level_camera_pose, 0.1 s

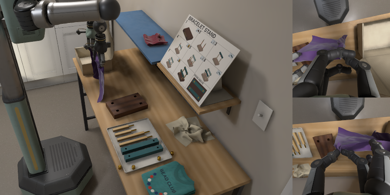R -239 842 1400, -3 100 -3, -39 2 92, 1, tips 0 -12 145, 23 77 145, 0 6 145, -23 77 145. L -317 841 1581, -4 100 -2, -13 1 99, 1, tips 0 9 144, 23 18 115, 0 -9 146, -23 18 115. Base. Camera 1113, 2 61 79, 100 -3 0
R440710600497600497461502592001t500500500i500500500m500500500r500500500 L421710645496600498487501599001t500500500i500500500m500500500r500500500 B500500500

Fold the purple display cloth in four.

R436705599496600496461502592000t500507497m500491496 L417705644494600498478501598000t500497499m500506497
